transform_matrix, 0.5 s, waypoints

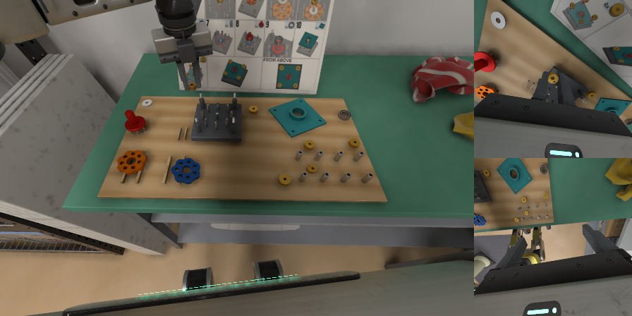R 313 -344 333, 0 0 -100, 0 -100 0, 110. L 547 58 91, 0 0 -100, 24 -97 0, 19. Base. Head -6 56. Camera 111 -8 391, 56 -6 -83, -11 -99 0
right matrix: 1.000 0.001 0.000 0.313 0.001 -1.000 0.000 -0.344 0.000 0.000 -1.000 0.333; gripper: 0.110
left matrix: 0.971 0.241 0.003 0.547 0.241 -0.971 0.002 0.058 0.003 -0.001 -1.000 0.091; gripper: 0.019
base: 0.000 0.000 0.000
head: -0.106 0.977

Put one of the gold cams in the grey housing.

right matrix: 1.000 0.001 0.000 0.313 0.001 -1.000 0.000 -0.344 0.000 0.000 -1.000 0.332
left matrix: 0.790 0.613 0.001 0.498 0.613 -0.790 0.002 0.016 0.002 0.000 -1.000 0.088; gripper: 0.000
